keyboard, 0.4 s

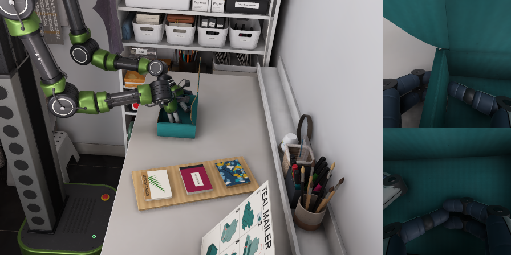R -14 921 1286, 32 94 11, 3 10 -99, 0, tips 0 -6 127, 12 4 130, -12 1 125. L 55 917 1403, 74 67 10, -1 15 -99, 5, tips 0 8 124, 12 -15 130, -12 -14 127. Base. Camera 923, 3 59 81, 100 -5 0

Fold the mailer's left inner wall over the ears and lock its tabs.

R> thumb 0 -1 0 L> r7 i2 j6 x5
